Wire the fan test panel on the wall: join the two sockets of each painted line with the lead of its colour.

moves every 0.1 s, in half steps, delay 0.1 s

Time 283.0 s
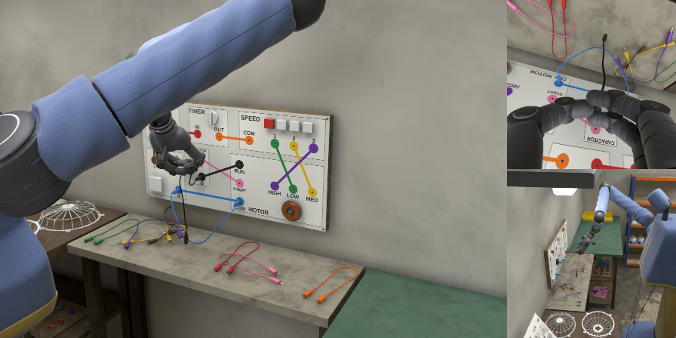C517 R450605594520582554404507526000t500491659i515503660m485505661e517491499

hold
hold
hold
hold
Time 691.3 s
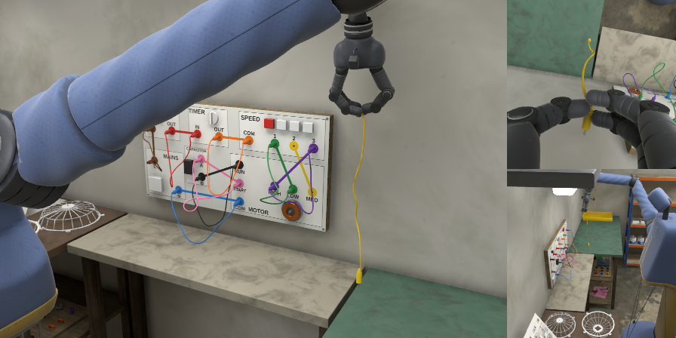C517 R560554538510598519407502538000t500487659i515502660m485510661e528483416

hold
hold
hold
hold
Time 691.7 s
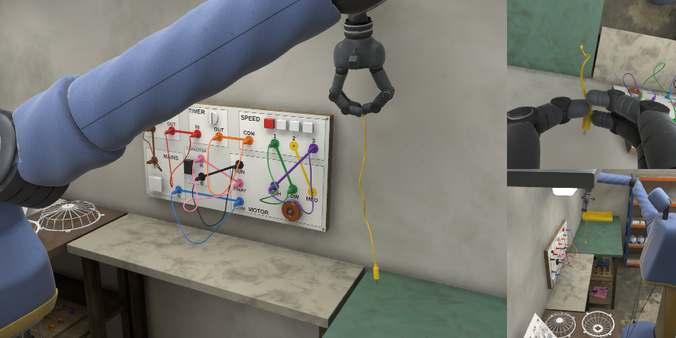C517 R560554538510598519407502538000t500487659i515502660m485510661e528483416

hold
hold
hold
hold
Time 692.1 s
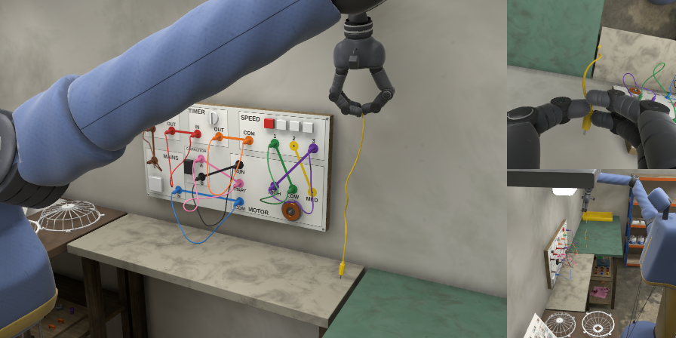C517 R560554538510598519407502538000t500487659i515502660m485510661e528483416

hold
hold
hold
hold
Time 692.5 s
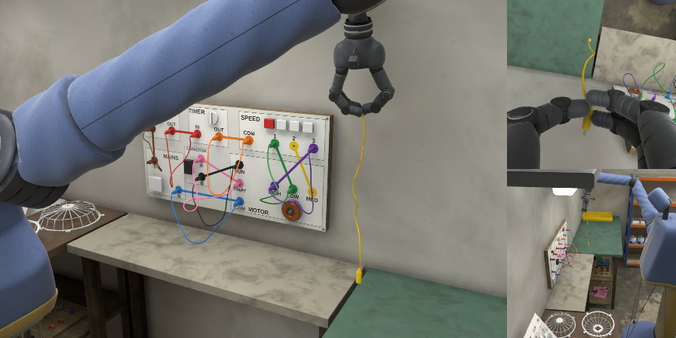C517 R560554538510598519407502538000t500487659i515502660m485510661e528483416

hold
hold
hold
hold
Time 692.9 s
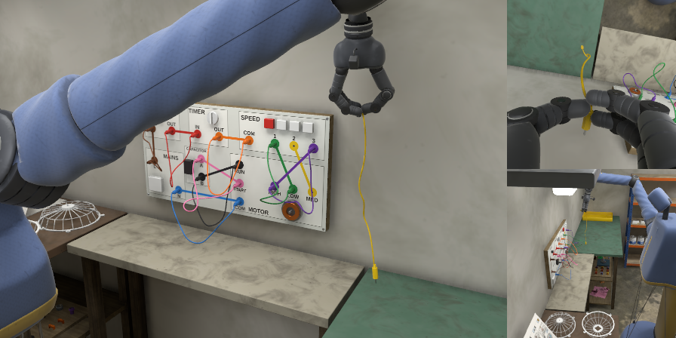C517 R560554538510598519407502538000t500487659i515502660m485510661e528483416

hold
hold
hold
hold
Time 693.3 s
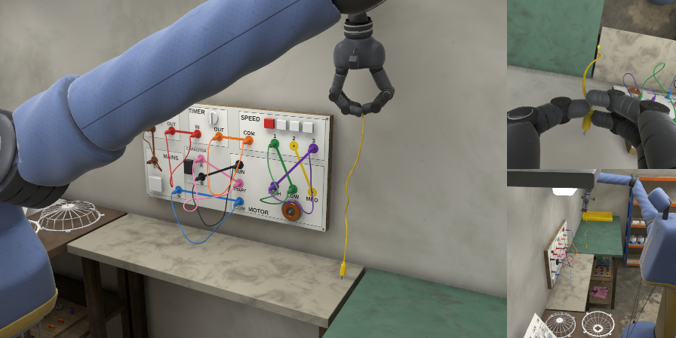C517 R560554538510598519407502538000t500487659i515502660m485510661e528483416

hold
hold
hold
hold
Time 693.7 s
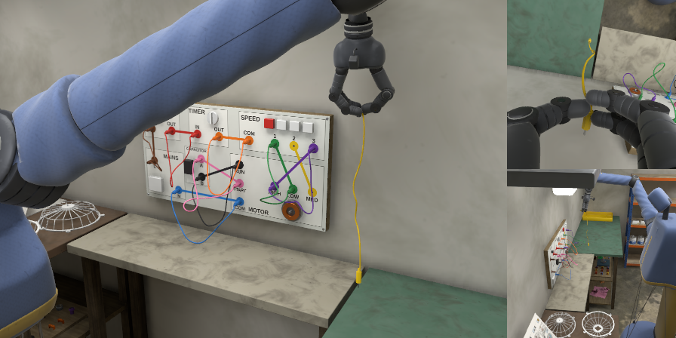C517 R560554538510598519407502538000t500487659i515502660m485510661e528483416

hold
hold
hold
hold
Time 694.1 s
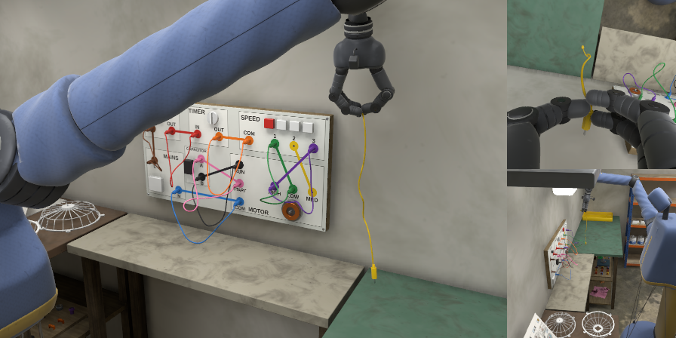C517 R560554538510598519407502538000t500487659i515502660m485510661e528483416

hold
hold
hold
hold
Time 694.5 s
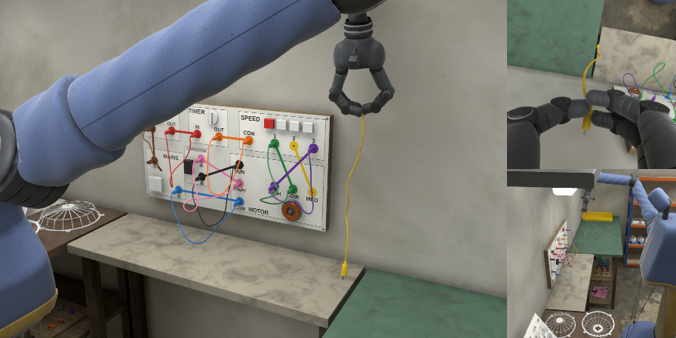C517 R560554538510598519407502538000t500487659i515502660m485510661e528483416

hold
hold
hold
hold
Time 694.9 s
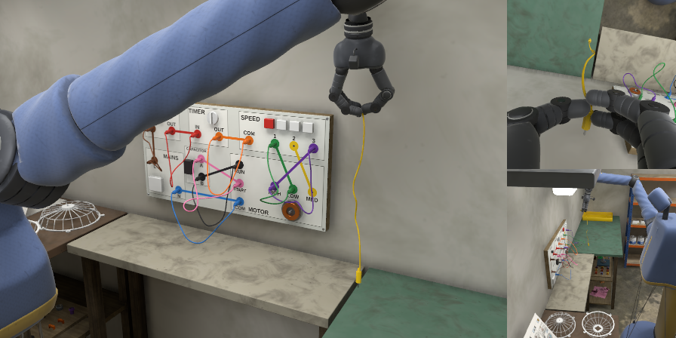C517 R560554538510598519407502538000t500487659i515502660m485510661e528483416

hold
hold
hold
hold
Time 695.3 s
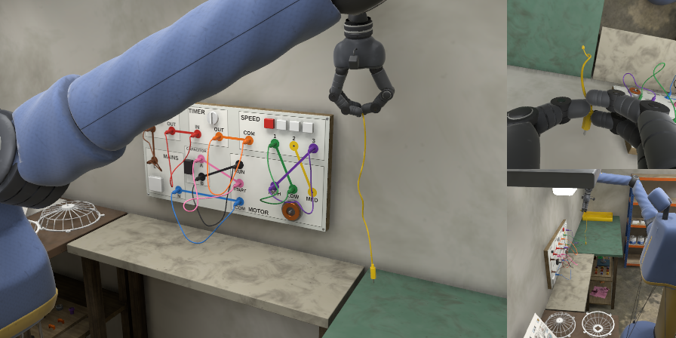C517 R560554538510598519407502538000t500487659i515502660m485510661e528483416

hold
hold
hold
hold
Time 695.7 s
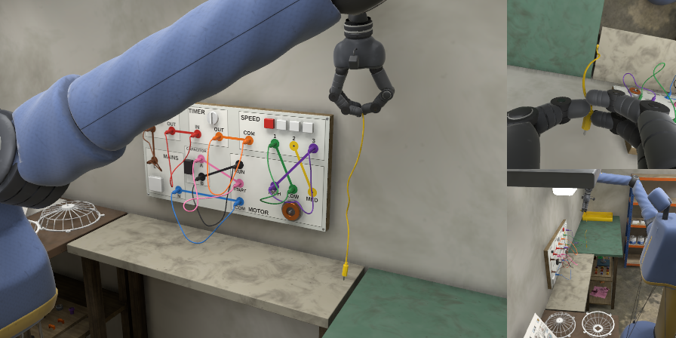C517 R560554538510598519407502538000t500487659i515502660m485510661e528483416

hold
hold
hold
hold
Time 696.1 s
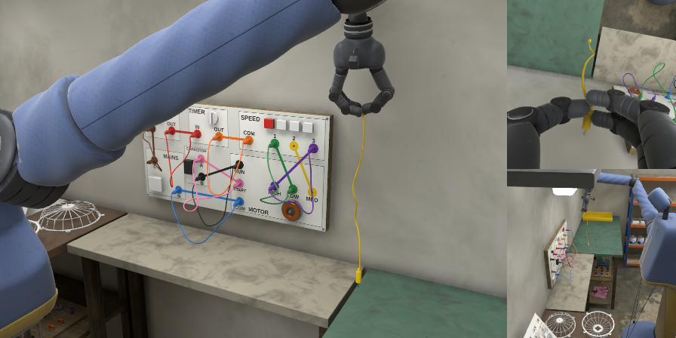C517 R560554538510598519407502538000t500487659i515502660m485510661e528483416

hold
hold
hold
hold
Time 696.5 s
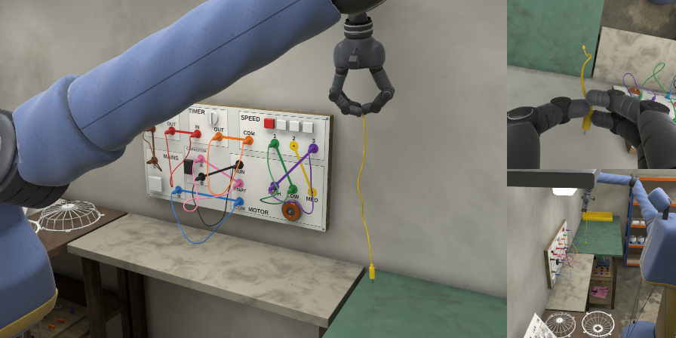C517 R560554538510598519407502538000t500487659i515502660m485510661e528483416

hold
hold
hold
hold
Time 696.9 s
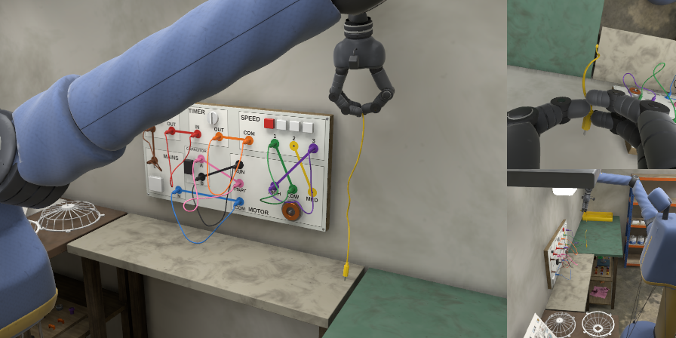C517 R560554538510598519407502538000t500487659i515502660m485510661e528483416

hold
hold
hold
hold
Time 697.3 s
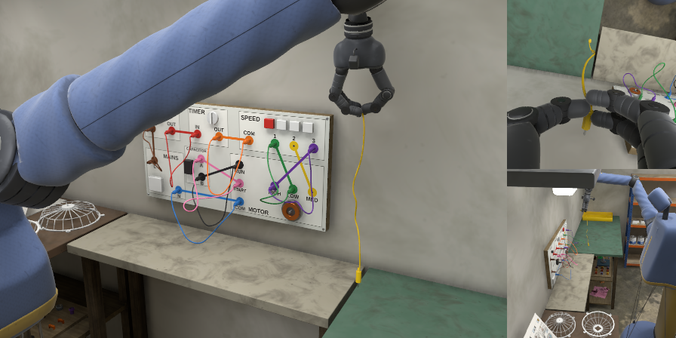C517 R560554538510598519407502538000t500487659i515502660m485510661e528483416

hold
hold
hold
hold
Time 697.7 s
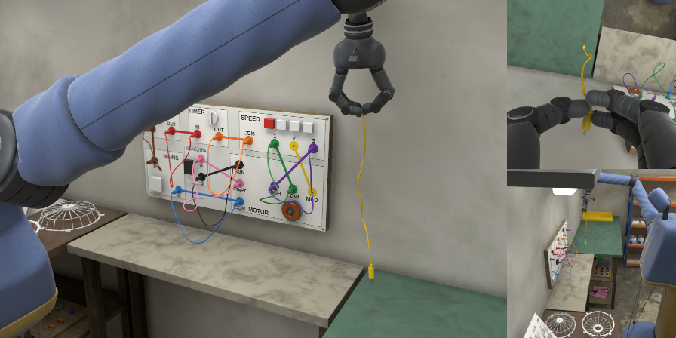C517 R560554538510598519407502538000t500487659i515502660m485510661e528483416

hold
hold
hold
hold
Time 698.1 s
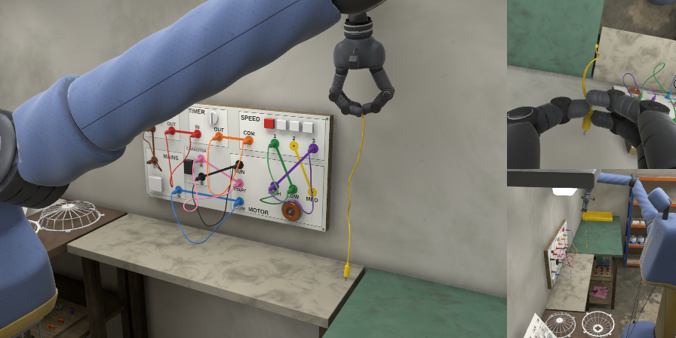C517 R560554538510598519407502538000t500487659i515502660m485510661e528483416

hold
hold
hold
hold
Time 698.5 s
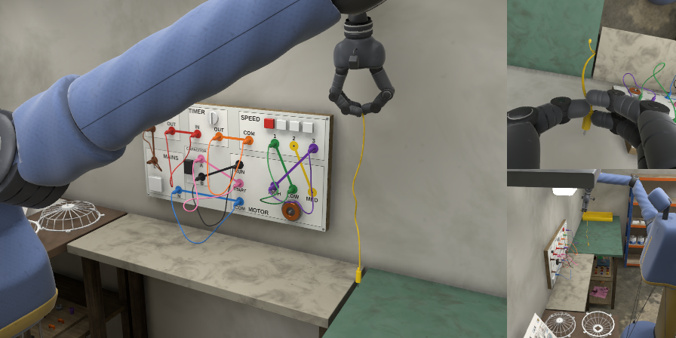C517 R560554538510598519407502538000t500487659i515502660m485510661e528483416

hold
hold
hold
hold
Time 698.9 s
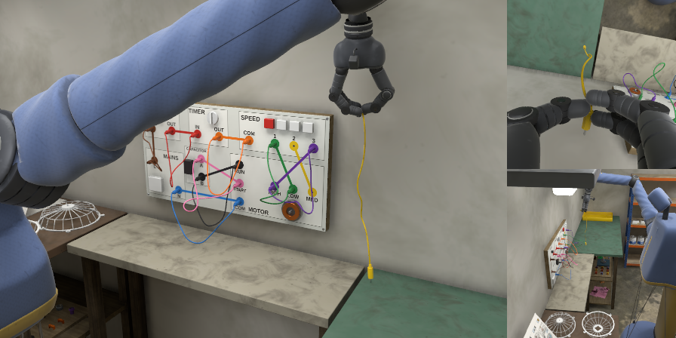C517 R560554538510598519407502538000t500487659i515502660m485510661e528483416

hold
hold
hold
hold
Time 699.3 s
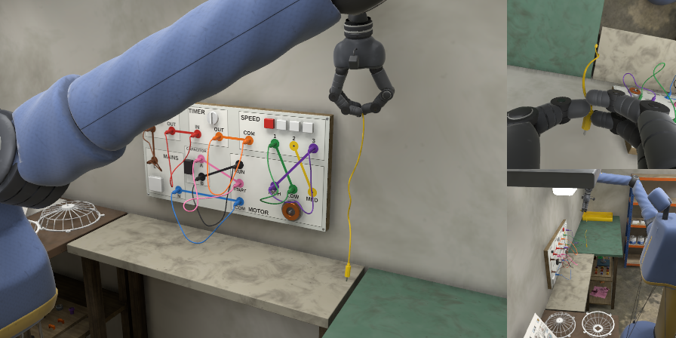C517 R560554538510598519407502538000t500487659i515502660m485510661e528483416

hold
hold
hold
hold
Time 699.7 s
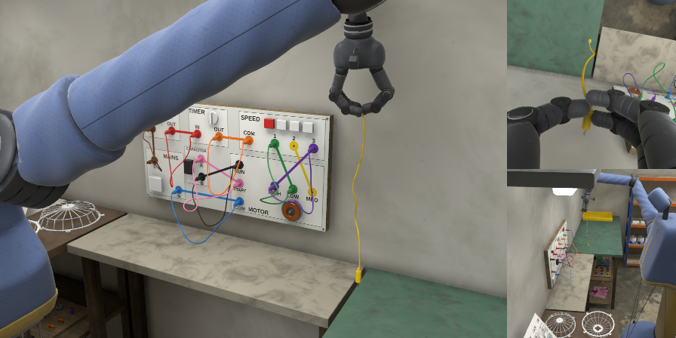C517 R560554538510598519407502538000t500487659i515502660m485510661e528483416

hold
hold
hold
hold
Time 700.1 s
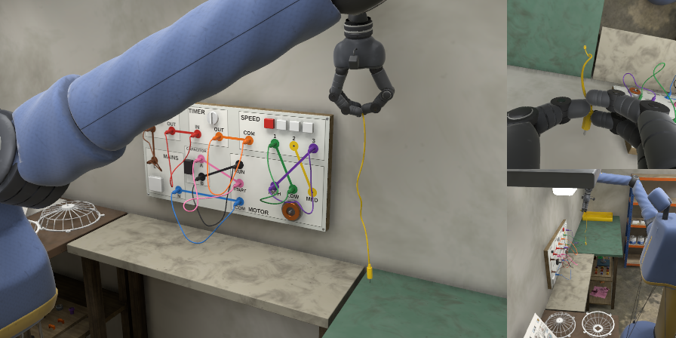C517 R560554538510598519407502538000t500487659i515502660m485510661e528483416

hold
hold
hold
hold
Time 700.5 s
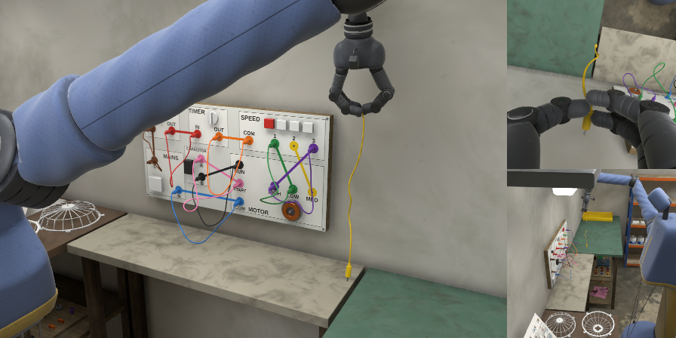C517 R560554538510598519407502538000t500487659i515502660m485510661e528483416

hold
hold
hold
hold
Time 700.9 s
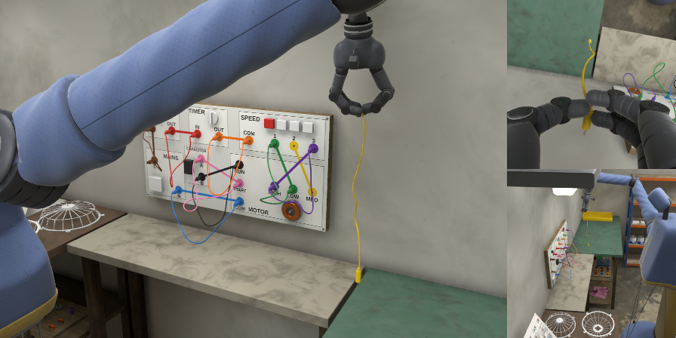C517 R560554538510598519407502538000t500487659i515502660m485510661e528483416

hold
hold
hold
hold
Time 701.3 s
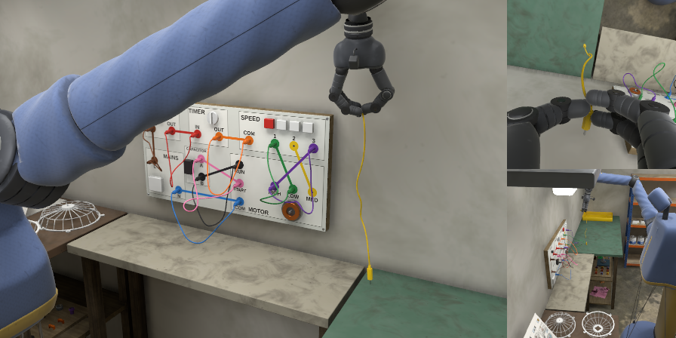C517 R560554538510598519407502538000t500487659i515502660m485510661e528483416

hold
hold
hold
hold
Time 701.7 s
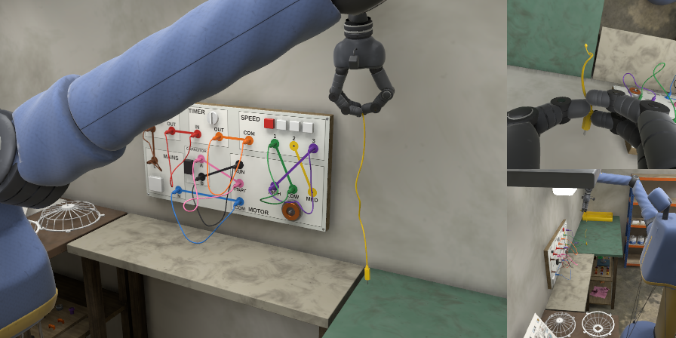C517 R560554538510598519407502538000t500487659i515502660m485510661e528483416

hold
hold
hold
hold
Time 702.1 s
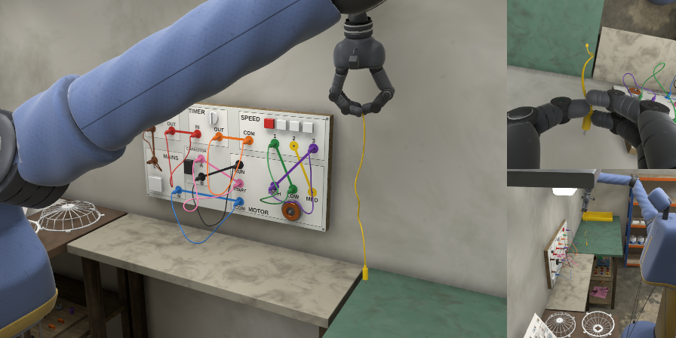C517 R560554538510598519407502538000t500487659i515502660m485510661e528483416

hold
hold
hold
hold
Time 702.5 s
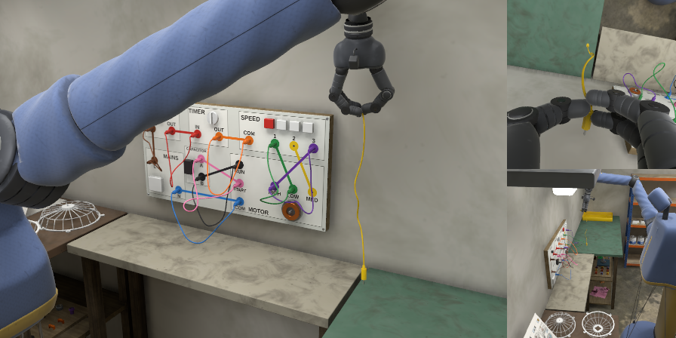C517 R560554538510598519407502538000t500487659i515502660m485510661e528483416

hold
hold
hold
hold
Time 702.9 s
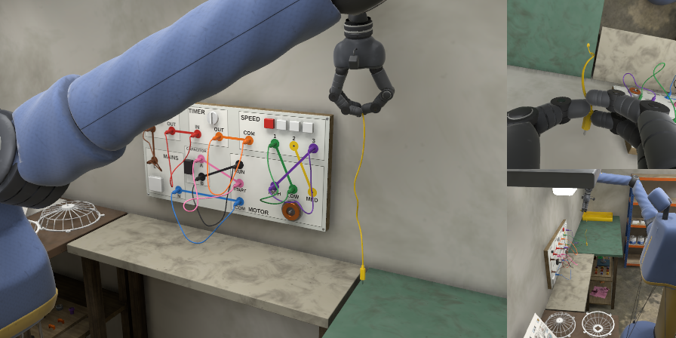C517 R560554538510598519407502538000t500487659i515502660m485510661e528483416

hold
hold
hold
hold
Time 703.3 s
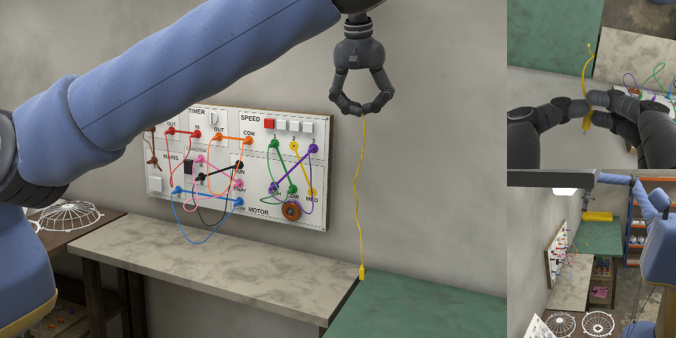C517 R560554538510598519407502538000t500487659i515502660m485510661e528483416

hold
hold
R512500496
R530504491498500500500
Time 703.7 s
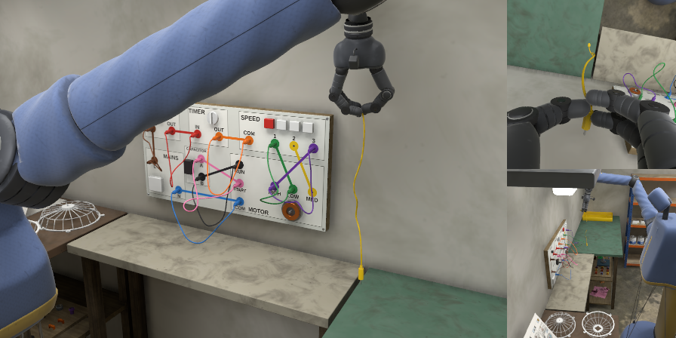C517 R560554537510598519407502537000t500487659i515502660m485510661e528483416

R548514485e506510504
R556524485e508516502
R540542491e514528498
R516560496502500502500e520538494
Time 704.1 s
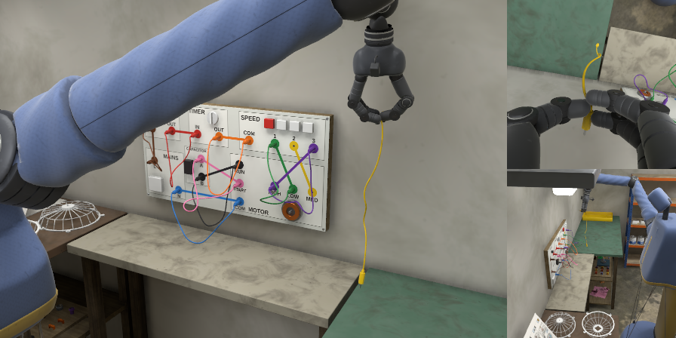C517 R571559535509598518407502537000t500487659i515502660m485510661e529485417

R492568506508500510500e524552486
R474570511514500520500e526564477
R464566515517498528500
R460564519521498534500e531590471
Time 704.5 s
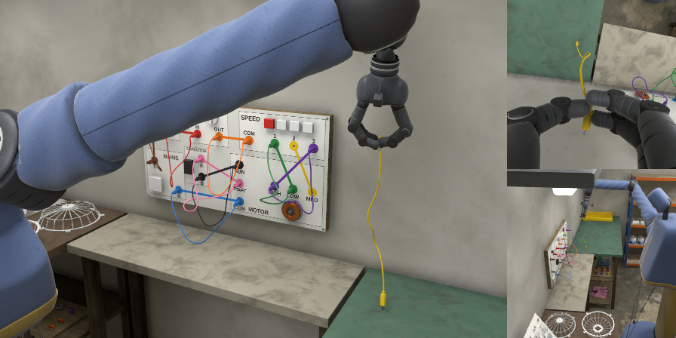C517 R568577538495597526408486537000t500487659i515502660m485510661e535498413

R460562521521500536500e531598473
R464560523521500536500e524590474
R463558529521500536500
R463558535523500536500
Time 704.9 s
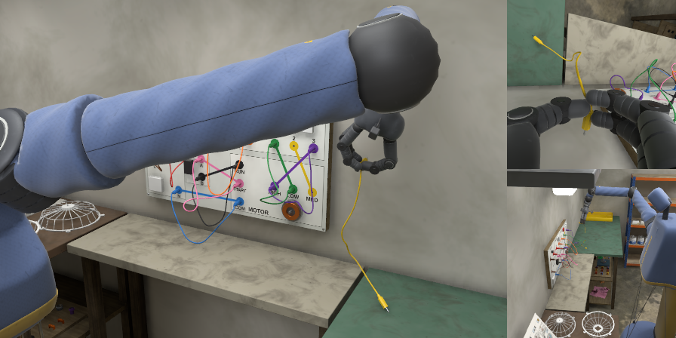C517 R560591544470587539416457532000t500487659i515502660m485510661e540516408

R463560539523500536500
R465560539523500536500
R467556537521500534500
R469552535521500532500t500505497i500497498m500495498
